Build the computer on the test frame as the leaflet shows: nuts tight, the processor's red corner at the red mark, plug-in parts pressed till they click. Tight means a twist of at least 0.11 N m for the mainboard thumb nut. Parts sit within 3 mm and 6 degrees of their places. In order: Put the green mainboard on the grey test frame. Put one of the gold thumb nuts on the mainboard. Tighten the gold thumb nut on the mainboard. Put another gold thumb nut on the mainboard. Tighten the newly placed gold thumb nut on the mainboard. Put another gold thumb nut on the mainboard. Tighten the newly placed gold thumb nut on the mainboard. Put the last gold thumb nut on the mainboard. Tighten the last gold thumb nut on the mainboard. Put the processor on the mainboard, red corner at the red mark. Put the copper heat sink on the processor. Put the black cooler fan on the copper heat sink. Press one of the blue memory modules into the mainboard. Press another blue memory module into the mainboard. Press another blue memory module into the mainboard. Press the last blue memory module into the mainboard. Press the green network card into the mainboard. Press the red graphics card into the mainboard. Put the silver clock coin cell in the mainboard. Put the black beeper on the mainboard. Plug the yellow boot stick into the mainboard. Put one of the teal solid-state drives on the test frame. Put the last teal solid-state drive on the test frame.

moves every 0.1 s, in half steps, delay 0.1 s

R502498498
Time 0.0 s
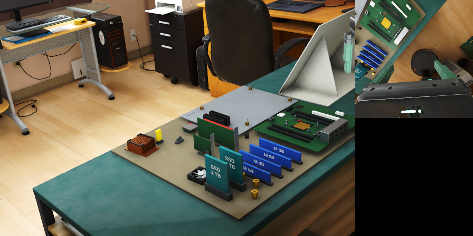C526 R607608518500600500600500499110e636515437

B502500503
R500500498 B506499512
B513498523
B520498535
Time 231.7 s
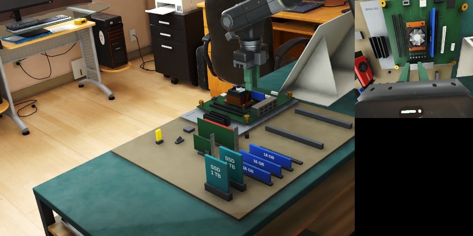C526 R544643585500600500574500568020e582535519

R502508395
R502506397
R502506397
R502508397
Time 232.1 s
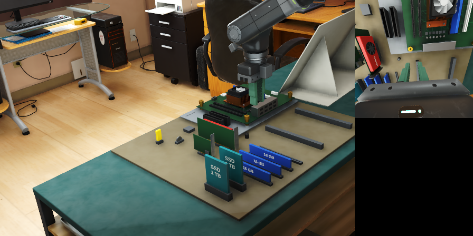C526 R544645563500600500574500568020e585527506

R502508395
R500508394
R502506397
R502506397
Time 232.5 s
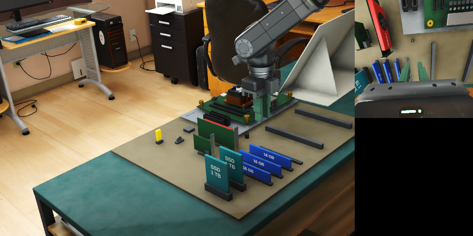C526 R544647539500600500574499568020e588522494

R501510401
R502522417
R503532438
R502532466
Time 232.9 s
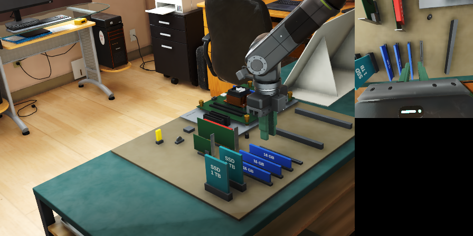C526 R544651520500600501574499568020e590519484

R502528488
R502516498
hold
hold
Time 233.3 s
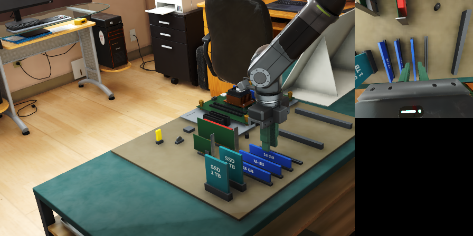C526 R544656517500600500574500568020e586521484

hold
hold
hold
R502500500
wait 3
R502508500
R502518500
R500526500500502500500
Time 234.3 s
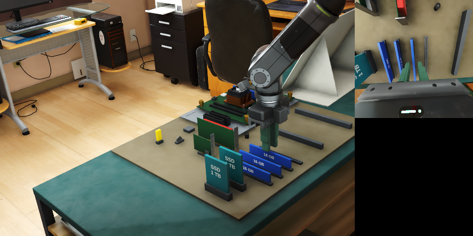C526 R544656517500600500574500568020e585521484

R500526500
R502516498
R502506498
R502502500
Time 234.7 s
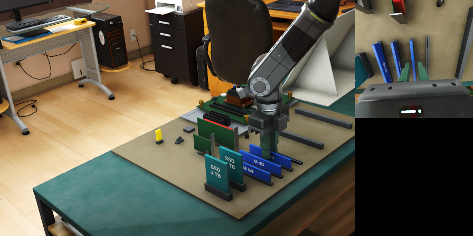C526 R544661517500600500574500567020e581523486

hold
hold
R500498498500500502480
hold
